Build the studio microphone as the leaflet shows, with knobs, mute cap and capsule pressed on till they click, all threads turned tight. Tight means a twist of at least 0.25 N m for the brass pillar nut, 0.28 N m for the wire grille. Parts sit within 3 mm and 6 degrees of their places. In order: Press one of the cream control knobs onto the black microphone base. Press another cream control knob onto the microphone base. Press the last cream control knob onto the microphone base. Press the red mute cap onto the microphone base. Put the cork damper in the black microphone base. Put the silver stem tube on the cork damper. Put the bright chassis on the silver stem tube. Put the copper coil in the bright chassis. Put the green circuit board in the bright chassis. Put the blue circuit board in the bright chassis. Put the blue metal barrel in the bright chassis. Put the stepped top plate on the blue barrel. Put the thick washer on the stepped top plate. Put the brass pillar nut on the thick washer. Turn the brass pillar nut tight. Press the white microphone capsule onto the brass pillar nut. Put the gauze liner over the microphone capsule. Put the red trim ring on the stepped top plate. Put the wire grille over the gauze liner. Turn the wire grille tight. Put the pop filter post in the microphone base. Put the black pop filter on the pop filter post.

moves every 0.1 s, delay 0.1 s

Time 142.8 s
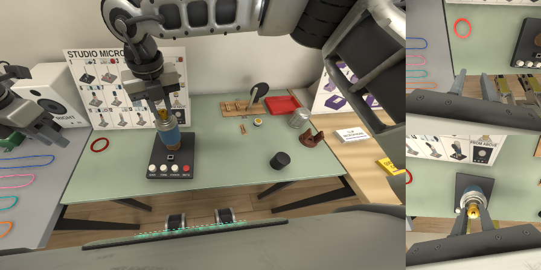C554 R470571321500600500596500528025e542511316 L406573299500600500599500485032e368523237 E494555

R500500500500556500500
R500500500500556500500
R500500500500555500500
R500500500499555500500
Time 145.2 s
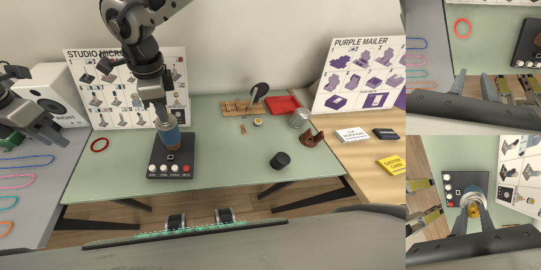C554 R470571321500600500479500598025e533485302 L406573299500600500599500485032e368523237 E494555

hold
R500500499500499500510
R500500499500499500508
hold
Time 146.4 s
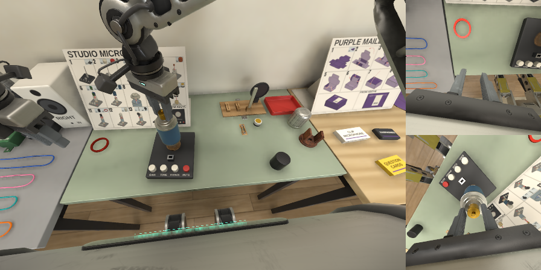C554 R470571321500600500410500543033e536491307 L406573299500600500599500485032e368523237 E494555

R500500500500442500500
R500500500500442500500e504511506
R500500500500442500500
R500500500500441500500
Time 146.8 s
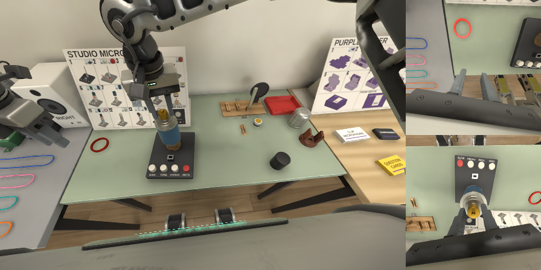C554 R470571321500600500409500459033e539496311 L406573299500600500599500485032e368523237 E494555

R500500500500441500500
R500501500500442501500
R500501500500442501500
R500500500500442500500e501507503
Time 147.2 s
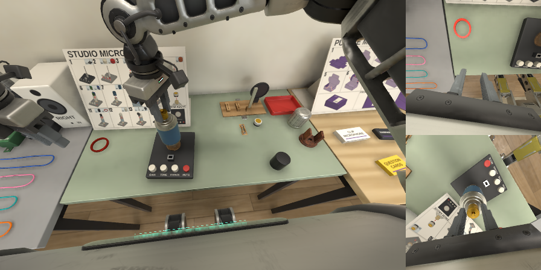C554 R470571321500600500474500403033e540502313 L406573299500600500599500485032e368523237 E494555

R500500500500442500500
R500500500500442500500
R500500500500442500500
R500500500500442500500
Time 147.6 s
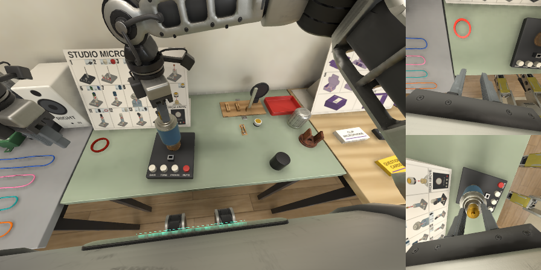C554 R470571321500600500558500418033e541506315 L406573299500600500599500485032e368523237 E494555

R500500500500441500500
R500500500500441500500
R500500500500442501500
R500500500500442500500e501505501
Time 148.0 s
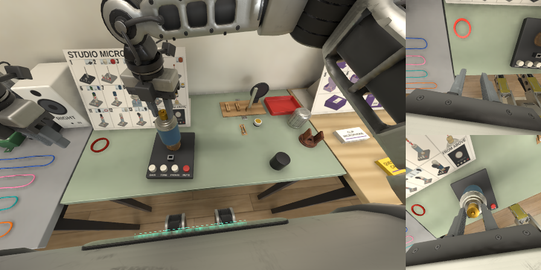C554 R470571321500600500600500493033e541510316 L406573299500600500599500485032e368523237 E494555

R500500500500442500500
R500500500500442500500
R500501501500442500500
R500500500500444500500
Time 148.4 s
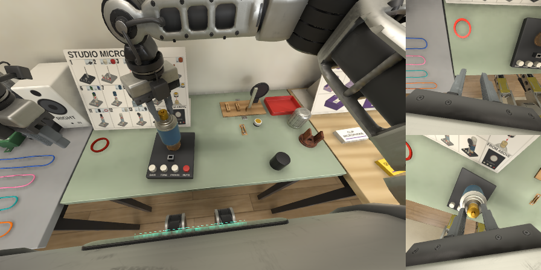C554 R470571321500600500569500572033e542513316 L406573299500600500599500485032e368523237 E494555

R500500500500459500500
R500500500501476500486
R500500500500490500500
R500500500500497500500
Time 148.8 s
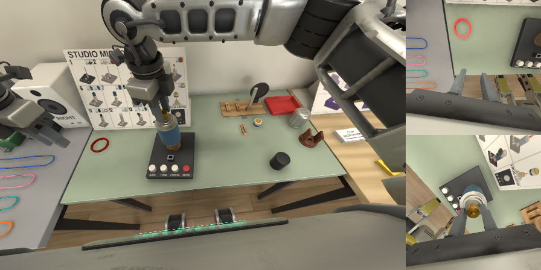C554 R470571321500600500523500597025e542515317 L406573299500600500599500485032e368523237 E494555

R500500500
R500500500500504500500
R500500500500524500500e500494499
R500500500500544500500
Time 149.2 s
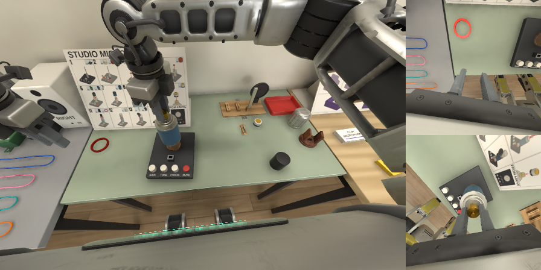C554 R470571321500600500524500597025e542515317 L406573299500600500599500485032e368523237 E494555

R500500500500553500500
R500500500500555500500
R500500500500556500500
R500500500500555500500
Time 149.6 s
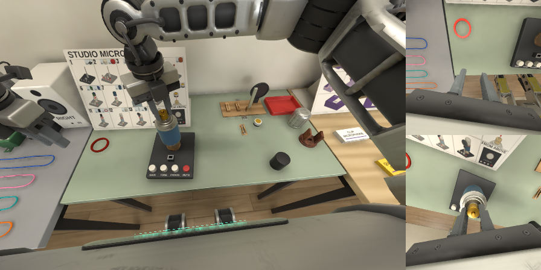C554 R470571321500600500588500547025e542513316 L406573299500600500599500485032e368523237 E494555

R500500500500555500500
R500500500500555500500e500491498
R500500500500556500500
R500500500500556500500
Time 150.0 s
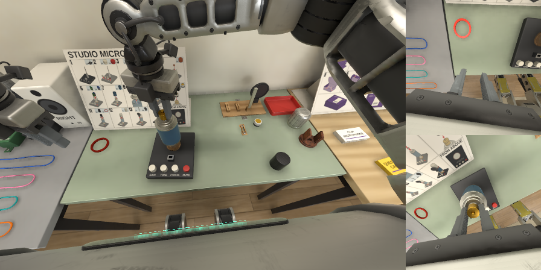C554 R470571321500600500594500466025e541510316 L406573299500600500599500485032e368523237 E494555

R500500500500555500500
R501500500500555500500
R501500500500555500500e499488496
R501500500500555500500
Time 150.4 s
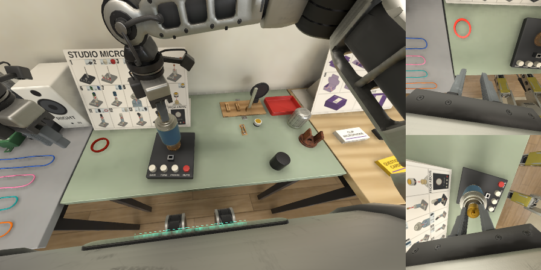C554 R470571321500600500547500412025e541507315 L406573299500600500599500485032e368523237 E494555

R501500500500556500500
R501500500500556500500
R501500499499555500500
R501500499499555499500
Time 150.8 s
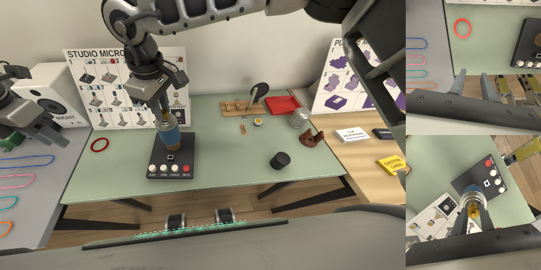C554 R470571321499600501456500410025e541502313 L406573299500600500599500485032e368523237 E494555

R501500499499555499500
R501500499500555500500e495486494
R501500499500555500500
R500500499499555500500
